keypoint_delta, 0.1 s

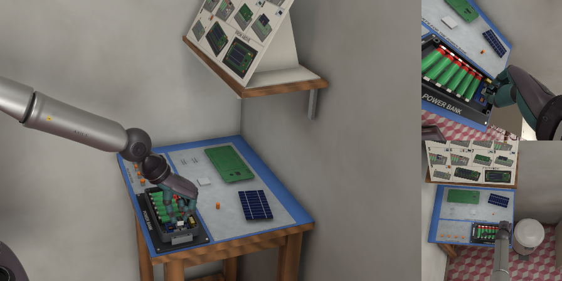R -75 723 965, -5 99 -13, 95 8 31, 4, tips 15 33 125, 16 60 126, 7 44 68, -10 41 61, -21 40 55. Base. Camera 771, 0 47 89, 100 0 0

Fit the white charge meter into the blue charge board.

R501504500502499501493499497t500507498i501493498m500500500r500500500l500500501
